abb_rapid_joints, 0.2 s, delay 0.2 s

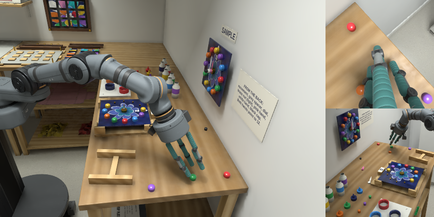R joints 13 20 62 41 -10 53 -50, 773 -386 45, 47 -25 -85, -4 -96 26, 42. Torso joints 643. Camera 551 -884 591, 18 83 -52, 98 -17 6
MoveAbsJ [13.1,20.1,61.6,41.4,-10.4,52.6,-50.2], vmax, fine, tool0;
g_MoveTo 42.2;
Set_torso [642.9];

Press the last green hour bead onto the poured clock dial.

MoveAbsJ [13.7,19.3,63.4,39.8,-9.8,51.3,-50.2], vmax, fine, tool0;
